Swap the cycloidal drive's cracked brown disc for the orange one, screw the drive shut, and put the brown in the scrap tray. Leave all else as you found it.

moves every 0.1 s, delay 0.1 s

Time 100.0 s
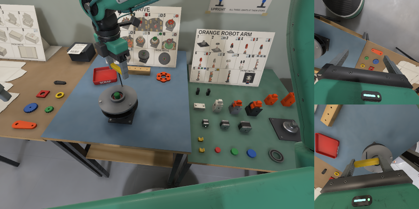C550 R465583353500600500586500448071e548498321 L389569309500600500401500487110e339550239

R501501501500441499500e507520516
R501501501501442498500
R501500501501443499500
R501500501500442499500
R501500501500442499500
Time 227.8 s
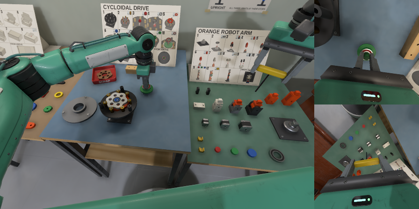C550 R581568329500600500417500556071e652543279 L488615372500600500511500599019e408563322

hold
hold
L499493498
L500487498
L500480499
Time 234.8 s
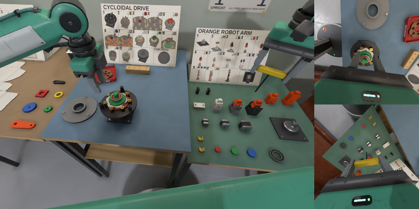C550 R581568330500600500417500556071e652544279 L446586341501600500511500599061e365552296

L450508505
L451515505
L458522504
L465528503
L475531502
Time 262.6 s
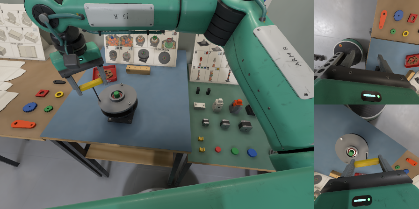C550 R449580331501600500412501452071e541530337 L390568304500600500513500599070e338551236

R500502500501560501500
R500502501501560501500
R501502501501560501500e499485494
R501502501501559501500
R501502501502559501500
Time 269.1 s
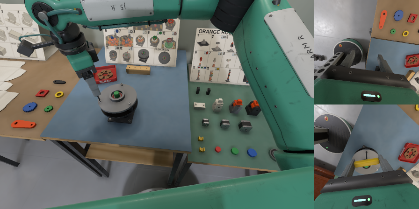C550 R449580331500600499461501592071e541519333 L390568304500600500513500599070e338551236

R501505501501560501500e497484492
R501505501501559501500e497484491
R501505501501559501500e497484490
R502503501501560500500e496483489
R503502500501560500500
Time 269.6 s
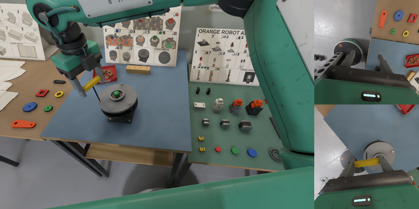C550 R449581332500600499566501575071e540510327 L390568304500600500513500599070e338550236

R502501500501559501500
R502501499501559501500e493479484
R502501499501559500500
R502501499501559500500
R502501499501559501500
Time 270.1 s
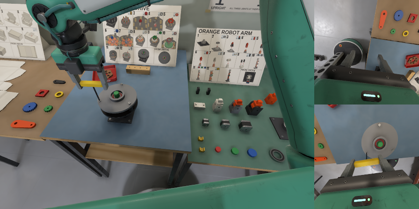C550 R449581331500600500599500485071e538501321 L390568304500600500513500599070e338550236

R502501499501559501500e488479478
R501500499500555501500
R501500499500534501500
R501500499501512500500
hold
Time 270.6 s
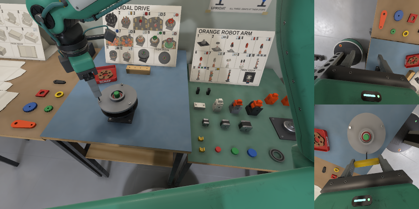C550 R450581331500600500553500415071e534491311 L390568304500600500513500599070e338551236

hold
R501496500500496500500
R501493500500489500500
R501494500500470500500
R501498500500451500500
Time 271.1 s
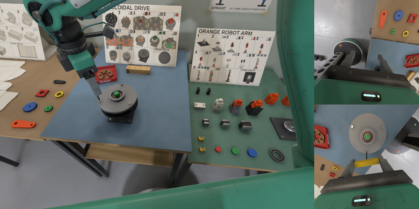C550 R449580331500600500564500423071e534491311 L390568304500600500513500599070e338550236

R500499501500443499500
R500499501500442499500
R500500499500442499500e505521518
R501500499500442499500
R501499499500442499500
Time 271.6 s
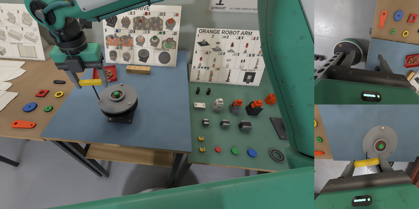C550 R449580331500600500598500521071e539502322 L390568304500600500513500599070e338551236

R500500499500442500500
R500500499500441500500
R500499498500442499500e500518510
R500499498500442499500
R501499498500441499500
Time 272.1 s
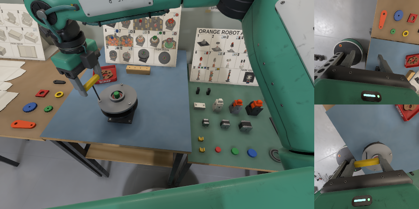C550 R449580331500600500513500599071e541515330 L390568304500600500513500599070e338551236

R502500498500441499500
R501500498500442499500
R501499498500442499500e497514505
R501499497500441499500
R502499497500442499500
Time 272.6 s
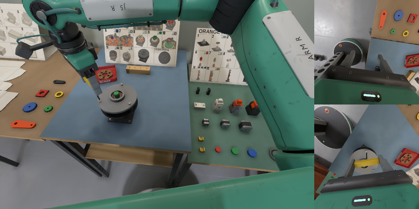C550 R449579331501600500423500564071e541522333 L390568304500600500513500599070e338550236

R502500499500442499500
R502500499500442499500
R502499499499441499500
R502499499500441499500e499511503
R502499499500442500500
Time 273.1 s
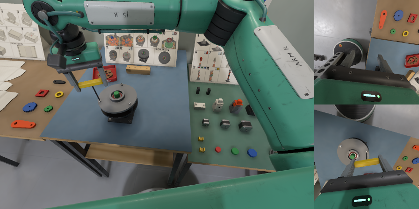C550 R449579331500600500414500449071e541531337 L390568304500600500513500599070e338550236

R502500499500441499500
R501501499500446499500
R501504499500466499500
R501505499500489500500
R501504499500504501500
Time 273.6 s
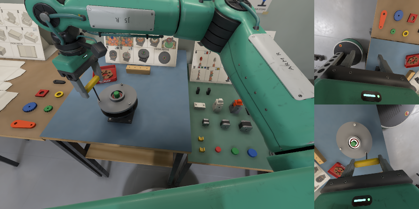C550 R450580331501600500472500404071e541536338 L390568304500600500513500599070e338550236

R501504499500514501500
R500504500500532501500
R500502499500550501500e499492498
R500502499500558501500
R500502500501559501500
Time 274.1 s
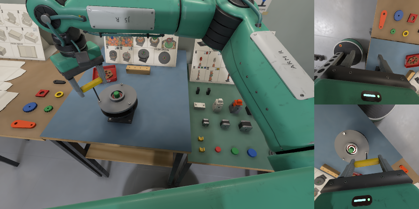C550 R449581331500600500424500434071e541534338 L390568304500600500513500599070e338551236

R500502500500559501500e499488496
R500502501500560501500
R500502501501559501500
R501502501501559501500
R501502501501559501500e499486495
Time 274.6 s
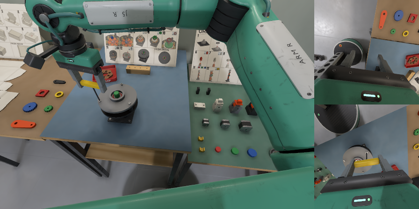C550 R449581331501600499408501538071e541527336 L390568304500600500513500599070e338551236

R501502501501559500500
R501502501501560500500
R502502501501560500500
R502502501501559500500e498483492
R502502501501559500500
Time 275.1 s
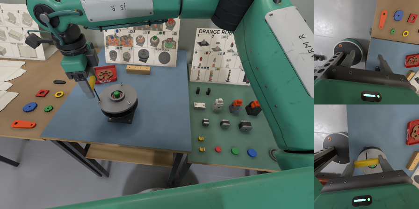C550 R449581331500600498494502600071e541520333 L390568304500600500513500599070e338551236

R502502501502560500500
R502502501502559500500
R502502500501559500500e496481488
R502501500501560501500
R502501499501559501500
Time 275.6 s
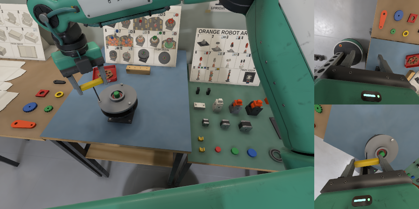C550 R449581331500600499587501550071e540510328 L390568304500600500513500599070e338551236

R502501499501559501500e493479484
R502501499501559501500
R501501499500559501500
R501501499500559501500e488480479
R501501498500555501500
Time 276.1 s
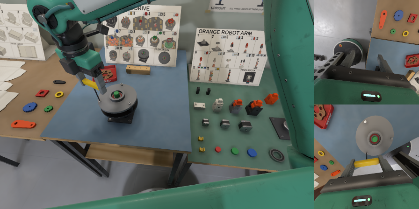C550 R449581331500600499583500444071e537498319 L390568304500600500513500599070e338551236

R501500498501534501500
R501500499501512500500
hold
hold
R501496499500497501500
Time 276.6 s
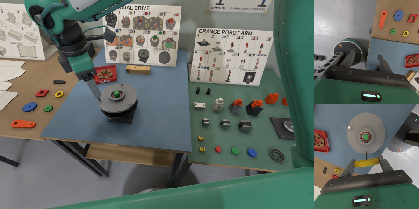C550 R449581331500600500553500415071e534492312 L390568304500600500513500599070e338550236

R501493499500489500500
R501494500500470500500
R501498501500451500500
R501499501500443499500
R500499501500442499500
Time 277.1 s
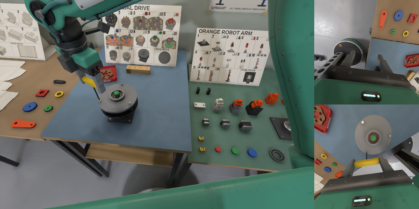C550 R449579331500600500590500456071e538496317 L390568304500600500513500599070e338550236

R500499500500442499500
R501500499500442499500
R501500499500442499500e501519513
R500500499500442499500
R500499499500442500500
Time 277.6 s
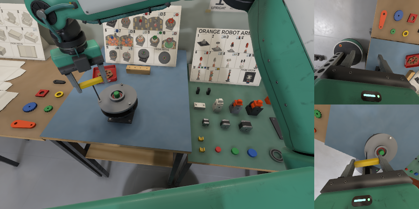C550 R449580332500600499572500570071e540510328 L390568304500600500513500599070e338550236

R501500499500442500500
R501499498500442499500
R501499497500442499500
R500500497500442499500e498517507
R501500498500441499500
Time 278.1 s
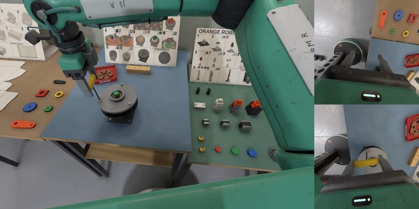C550 R449580331500600500480500598071e541519332 L390568304500600500513500599070e338550236

R501499498500441499500
R502499498500442499500e499514505
R502500498500442499500
R502499498500442499500
R501499499500442499500
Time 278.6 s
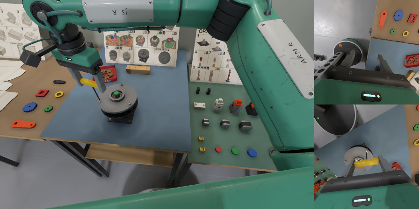C550 R449580331501600500401501514071e541528336 L390568304500600500513500599070e338550236

R502499499500441499500
R502500499499441499500e499511503
R502500499500442499500
R501499499500442500500
R502500499500446499500
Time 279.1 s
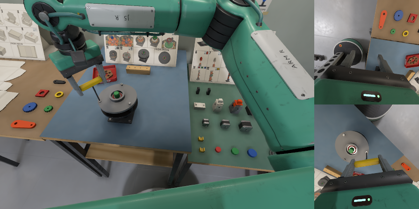C550 R449580331500600500436501423071e541533337 L390568304500600500513500599070e338550236

R502504500500466499500
R501506499500489500500
R501504499500504500500
R501504499500514500500
R500504499500532501500
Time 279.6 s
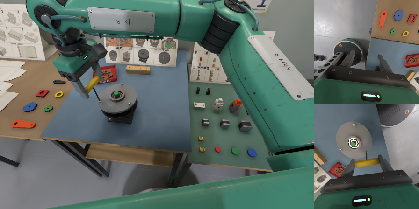C550 R449581331500600501463501407071e541537338 L390568304500600500513500599070e338551236

R500503499500550501500
R500502499500558501500e500490497
R500502500500559501500
R500502500501559501500
R500502500501559501500
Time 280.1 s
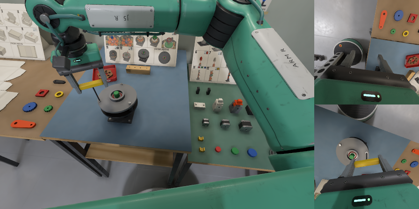C550 R449581331501600500404501473071e541532337 L390568304500600500513500599070e338550236

R501502500501560501500e501489497
R501502501501559501500
R501502501501559501500
R501502501501559501500e499487495
R501502501501559501500
